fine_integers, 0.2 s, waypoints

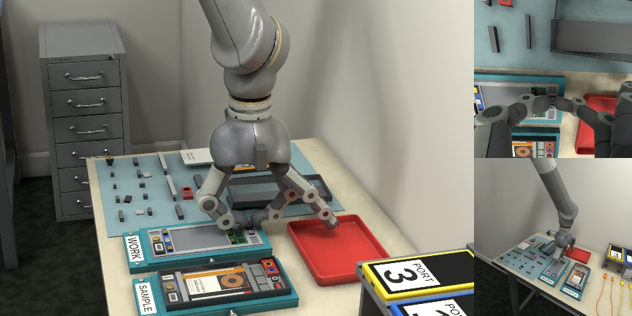R 553 -331 22, 2 0 -100, 98 -19 2, 4, tips 0 -16 158, 30 115 165, 0 12 160, -30 116 164. Base. Camera 130 -1182 590, 38 81 -44, 91 -42 1
55319,-33147,2226,24145,19853,176,393,0,-1555,15768,3034,11543,16487,0,1168,15982,-3034,11572,16398,0,0,0

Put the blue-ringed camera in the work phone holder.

55271,-33164,2316,24146,19854,174,330,0,-1604,15767,3034,11652,16481,0,1219,15985,-3034,11625,16404,-3,0,-2
